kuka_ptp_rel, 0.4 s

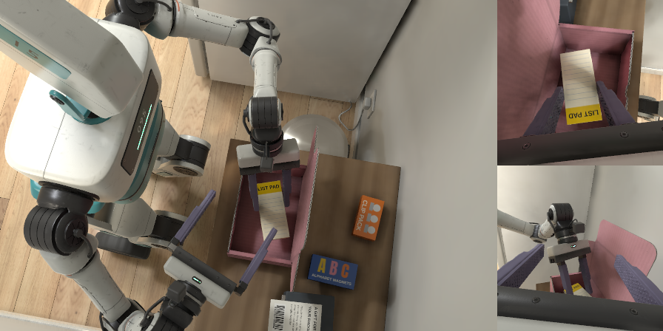R joints 24 28 19 131 -77 87 -18, 384 -134 272, 31 94 -16, 95 -32 -1, 128. L joints 60 17 -52 112 -116 92 9, 436 -56 84, 20 -50 -84, -93 -37 0, 59. Torso joints 235. Base. Camera 432 -291 1262, -6 25 -97, 97 24 1

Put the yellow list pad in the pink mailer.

R: PTP_REL {A1 -0.06, A2 -0.02, A3 0.01, A4 0.00, A5 -0.01, A6 0.00, A7 -0.06}
L: PTP_REL {A1 -5.85, A2 1.62, A3 -2.43, A4 -0.11, A5 -4.84, A6 -4.57, A7 -2.84}
L: GRIP(54.7)
